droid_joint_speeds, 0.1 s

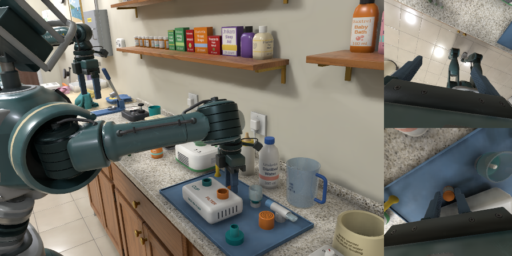R joints 97 35 -115 81 -80 71 -113, 531 -217 38, -2 -1 -100, -40 -91 1, 30. L joints -14 124 42 119 -49 93 -132, 321 266 317, 0 0 -100, 0 -100 0, 110. Torso joints 344. Base. Camera -127 -842 547, 60 73 -32, 76 -65 -6

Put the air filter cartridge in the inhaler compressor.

[0.00, 0.00, 0.00, 0.00, 0.00, 0.00, 0.00, 0.80, 0.00, 0.00, 0.00, 0.00, 0.00, 0.00, 0.00, 0.00, 0.000, 0.000, 0.000, 0.00]
